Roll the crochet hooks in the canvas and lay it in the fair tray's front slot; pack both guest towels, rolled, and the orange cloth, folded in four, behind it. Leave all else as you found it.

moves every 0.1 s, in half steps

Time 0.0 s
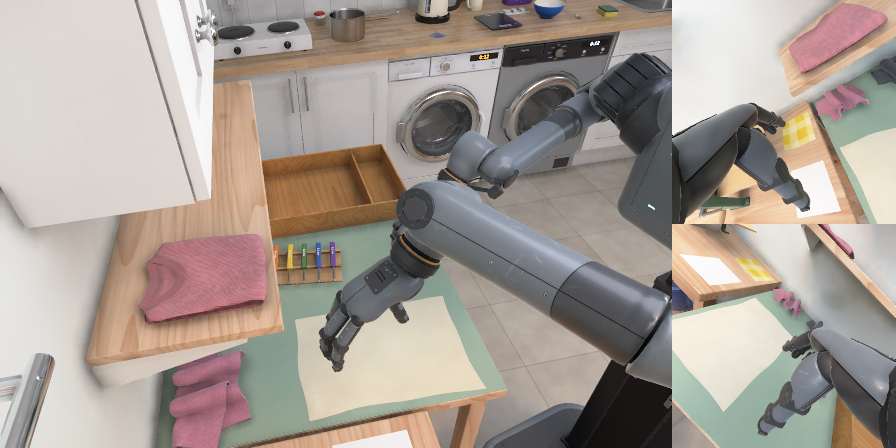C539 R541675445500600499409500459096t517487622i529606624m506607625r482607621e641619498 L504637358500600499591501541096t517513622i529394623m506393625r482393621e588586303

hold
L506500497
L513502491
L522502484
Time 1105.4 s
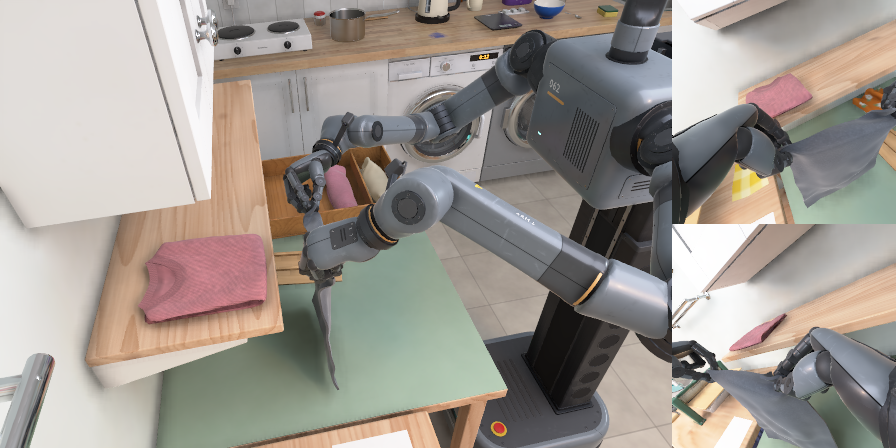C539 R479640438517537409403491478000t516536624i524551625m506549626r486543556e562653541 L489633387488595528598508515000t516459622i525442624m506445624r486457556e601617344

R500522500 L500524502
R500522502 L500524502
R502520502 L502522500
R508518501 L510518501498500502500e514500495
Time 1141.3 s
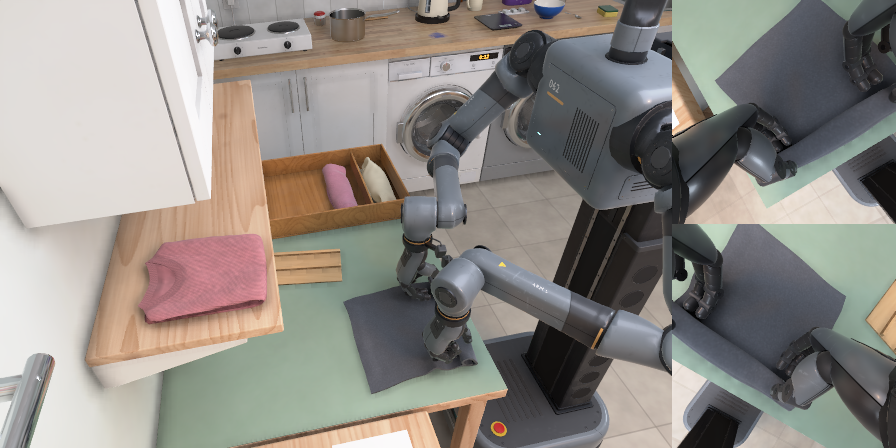C539 R546709443560579508422561485024t517527624i525567625m506567624r487540567e566660529 L553709403559579515578439515026t517474624i525432624m506432625r487460566e623649354

R502494502497500526500i500502500m500501500 L502492500495500527500t500503500i500497500m500498500
R506486501495500529500t500497500i500503500m500503500 L506486501493500531500
R508482501493500531500 L508482501493500531500t500502500i500498500m500498500
R508480501493500529500t500497500i500502500m500503500 L508480501495500529500t500502500i500498500
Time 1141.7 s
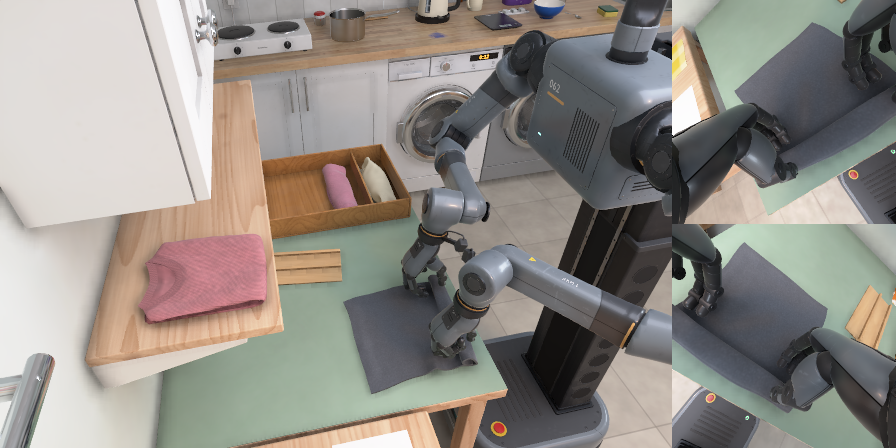C539 R547706443541591504410541483030t517524624i526570625m506571625r487540567e568661534 L554706403540591511590459517031t516477624i526429624m506429625r487460566e632647352

R508480501495500525500 L508480501497500524500t500502500m500498500
R508482501496500521500t500498500i500501500 L508484503496500521500
R508486503498500516500i500502500m500501500 L508486501496500517500i500499500
R506490503499500512500t500499500i500501500 L506488501497500512500
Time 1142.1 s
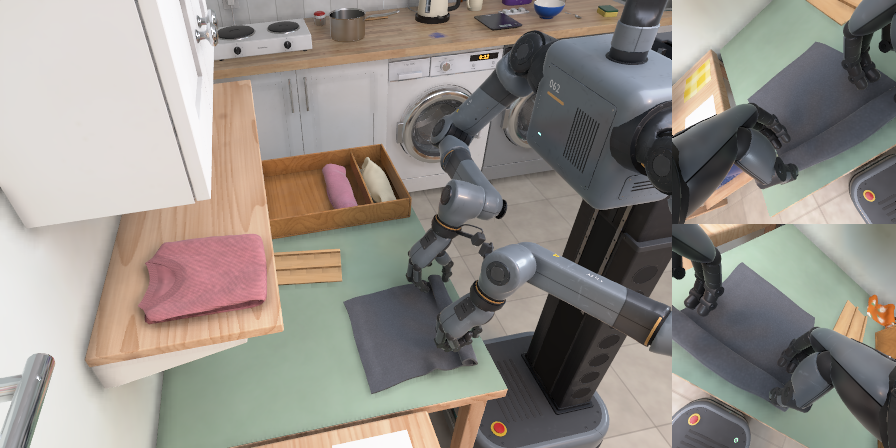C539 R548703443527596501405527482034t517522624i526572625m506572625r487540567e570661537 L555703403526596508595473518034t516478624i526428624m506428625r487460566e640645351

R504492500499500508500 L504490502499500508500
R504496500
hold
R500500500500500500500
hold
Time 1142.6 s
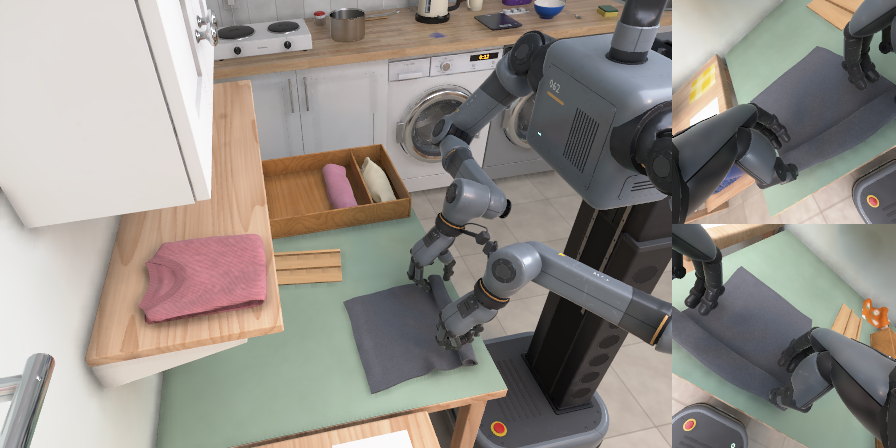C539 R548702443524597501405524482034t517521624i526572625m506573625r487540567e570661537 L556702403523597508595476518034t516478624i526428624m506428625r487460566e642644350

hold
R498500498 L498500500 B499500500
R494500499 L494500499 B497500500
R490500499 L492500497 B495500500
R486498497e488492499 L488500497 B493500500
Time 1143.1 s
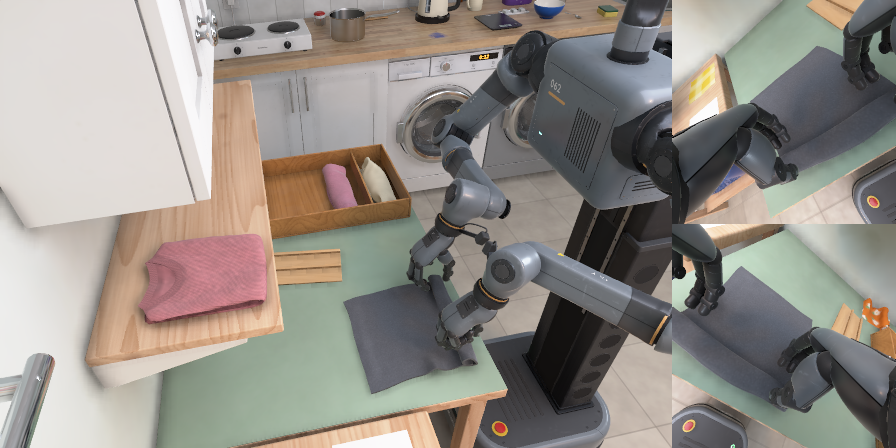C539 R548702443525597501405524482034t517521624i526572625m506573625r487540567e571661537 L556702403524597508595475518034t516478624i526428624m506428625r487460566e642644351

R483498496 L484500498 B492500499
R482500498 L481500496 B490500499
R477500496 L477500496 B489500499
R475500495 L475498495 B487500500
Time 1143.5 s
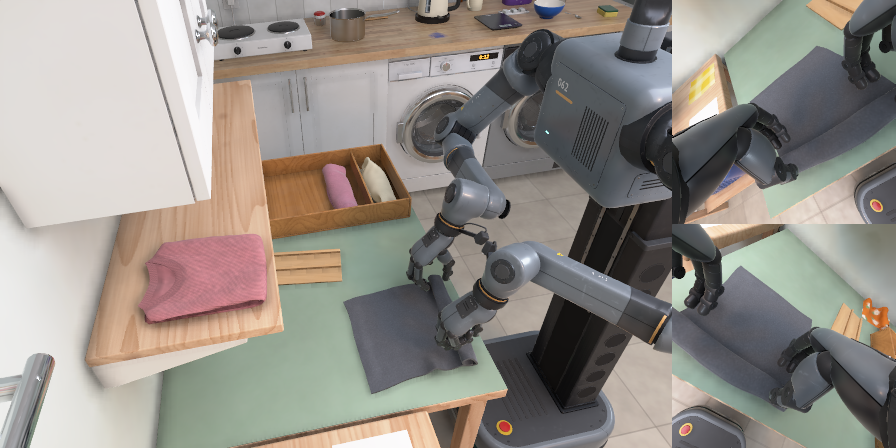C539 R548702443525597501405524482034t517521624i526572625m506573625r487540567e573659537 L555702403524597508595475518034t516478624i526428624m506428625r487460566e643646352

R471500495 L473498495 B486500500
R471500495 L471500493 B485500500
R469500495 L469500495 B485500500
R469498493 L469500495 B484500500
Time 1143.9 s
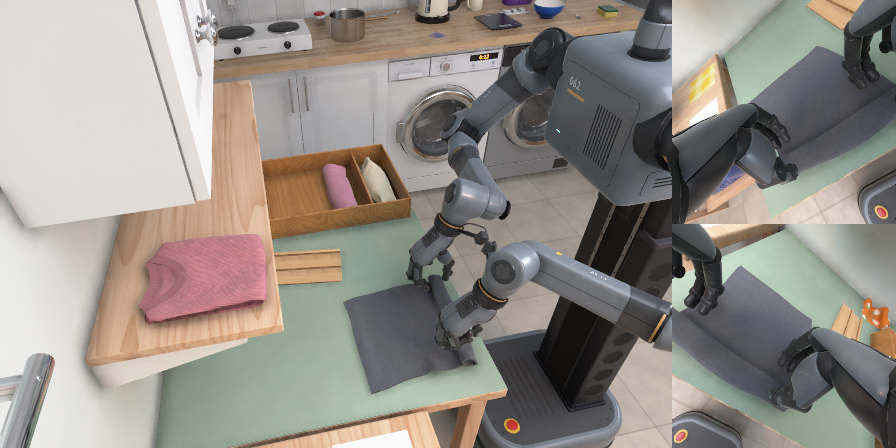C539 R548702443525597501405524482034t517521624i526572625m506573625r487540567e577658537 L555702403524597508595475518034t516478624i526428624m506428625r487460566e644647354

R467500493 L467500493 B484500500
R469500493 L469500493 B484500500
R469498495 L469500495 B485500500
R471498495 L471500495e476498500 B485500499
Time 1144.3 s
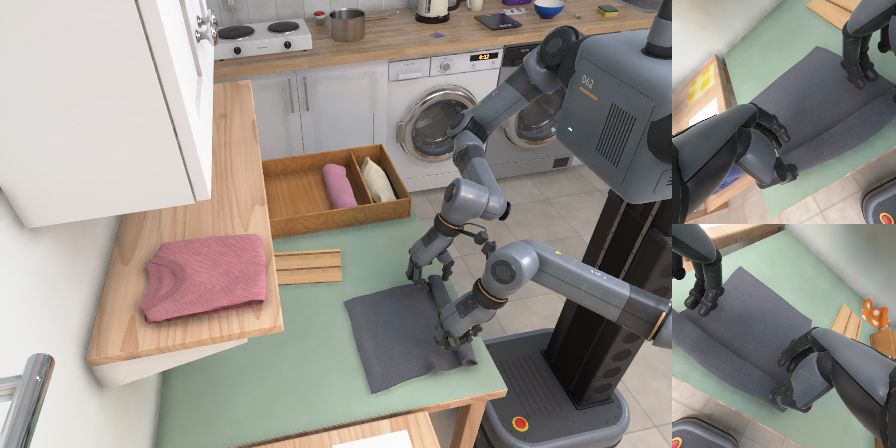C539 R547702443524597501405524482034t517521624i526572625m506573625r487540567e581657536 L555702403524597508595475518034t516478624i526428624m506428625r487460566e645648357

R473500495 L473500495 B486500499
R473500495 L473498495 B487500500
R475500495 L475498495 B489500500
R479500496 L479500494 B490500500
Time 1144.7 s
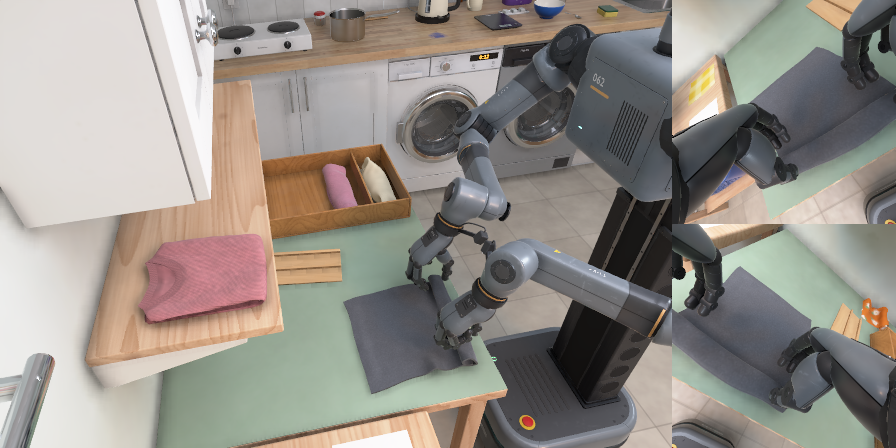C539 R547702443524597501405524482034t517521624i526572625m506573625r487540567e585656535 L555702403524597508595475518034t516478624i526428624m506428625r487460566e646648358

R484500498 L483500496 B491500500
R488500497 L488500497 B493500500
R492500497 L490500499 B495500500
R494500499 B497500500
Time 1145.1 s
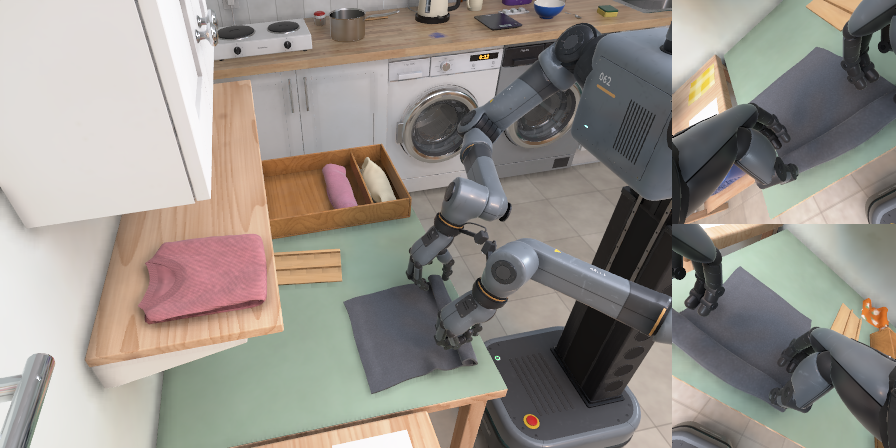C539 R548702443524597501405524482034t517521624i526572625m506573625r487540567e587655534 L555702404523597508595476518034t516478624i526428624m506428625r487460566e647648359

hold
R498500500 L498500500
hold
hold
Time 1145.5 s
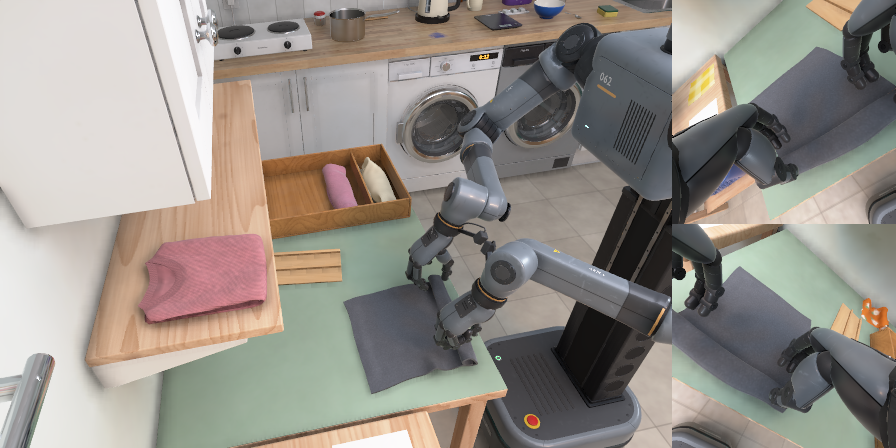C539 R547702443524597501405524482034t517521624i526572625m506573625r487540567e587655534 L555702404523597508595476518034t516478624i526428624m506428625r487460566e647648360

hold
R504500500498500504500t500499500i500501500m500501500 L504500502498500504500t500502500i500499500m500499500
R506500501499500508500t500498500i500502500m500502500 L506500501499500508500t500503500i500498500m500497500
R510500503499500512500t500497500 L510500501497500512500
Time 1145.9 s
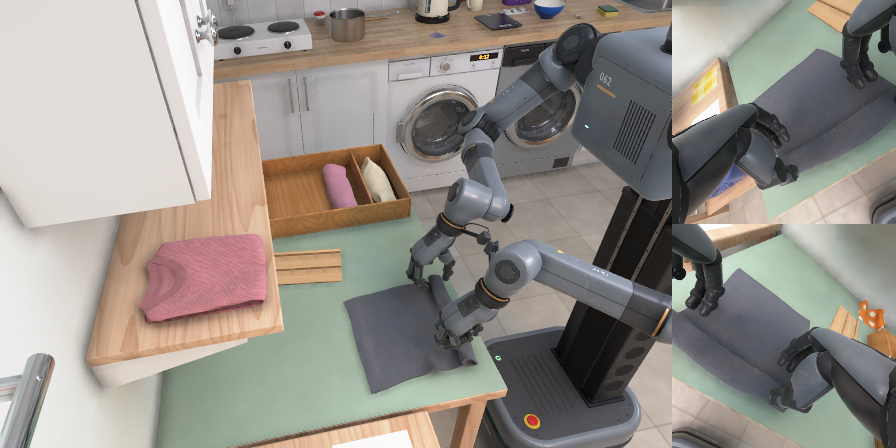C539 R548702443520598500404520482037t517520624i526574625m506574625r487540567e588656535 L555702404519598507596480518038t516480624i526426624m506426625r487460566e649649359

R512498503498500516500i500502500 L514498501498500516500t500502500i500498500m500498500
R516500502496500521500t500497500i500503500m500503500 L518500502496500521500t501503500i500497500m500498500
R521502504495500525500t500498500i500502500m500502500 L518502502495498527500m500498500
R523502504493500531500t500495500i500505500m500505500 L520504502495498531500t500505500i500495500m500495500
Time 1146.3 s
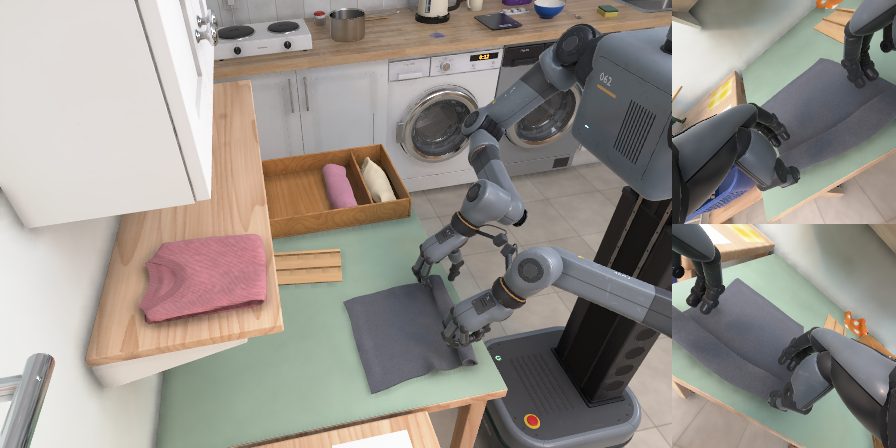C539 R551702444503600497402503482043t517517624i526576625m506577625r487540567e591657539 L558702404502600504598497519043t517483624i526423624m506423625r487460566e658649359

R523504504494500535500t500498500i500502500m500502500 L524504503493500533500t500502500i500498500m500498500
R523506504494500535500t500494500i501506500m500506500 L524504503494500535500t500506500i500495500m500495500
R523508504495500533500t500498500i500501500m500502500e516506514 L521504504494500535500t500502500i500498500m500498500
R518510502497500524500t500494500i500505500m500505500 L519508504495500527500t500505500i500495500m500495500
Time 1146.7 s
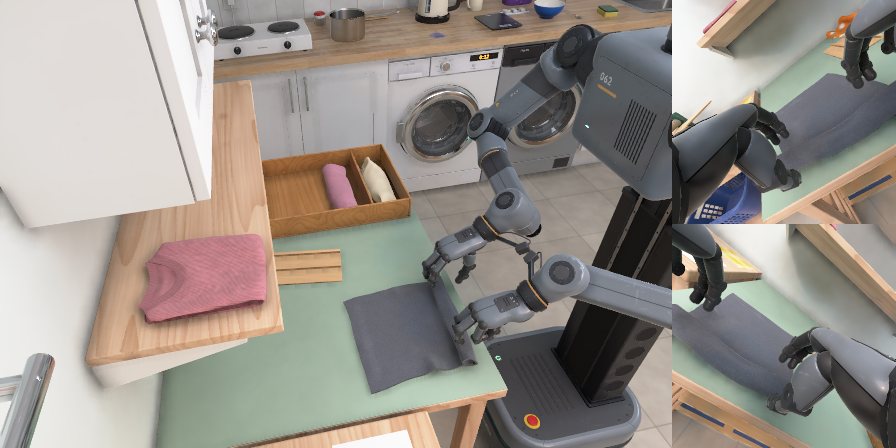C539 R555703444478597493404477482052t517513624i527581625m506581625r487540567e596660543 L563703405477597499596523518052t517488624i527419624m506419625r487460566e673652363

R514512503496498517500t500498500i500502500m500502500 L517512504498500516500t500502500i500498500m500498500
R514516503497498510500t500496500i500504500m500504500 L514518501499500510500t500504500i500496500m500496500
R515520505m500502500 L512520503t500502500i500498500m500498500
R512522503500500502500t500497500i500503500m500503500 L512522501498498502500t500503500i500497500m500497500e511504509
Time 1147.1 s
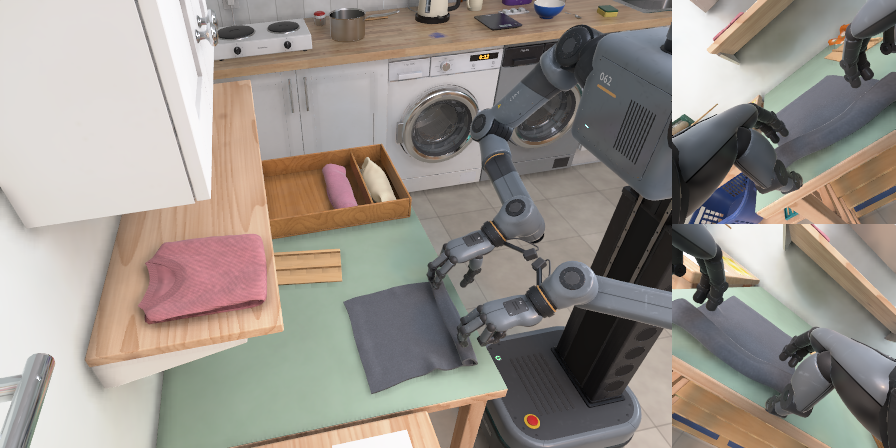C539 R558707445472596491406471482060t516509624i527585625m506585625r487540567e598661544 L565707405471596498594529518060t517491624i527415625m506415625r487460566e680653367

R508522501500500502500 L508524501
R504520502t500498500 L504522502500500502500t500502500
R502520502 L502518502i500499500
R500518500500500502500 L502516500
